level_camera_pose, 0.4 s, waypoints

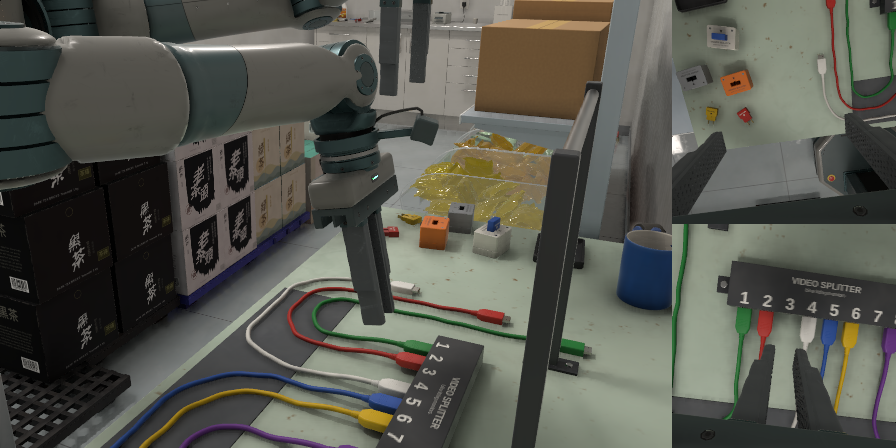R 51 346 631, 19 98 -9, -41 0 -91, 20. L 104 138 957, 0 100 0, -40 0 -91, 128. Camera 1256, 0 36 93, 100 -1 0
R513587408519598491459500409020 L526535489500600500460500409128

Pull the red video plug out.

R514598415523597489459500409020 L526534489500600500460500409128
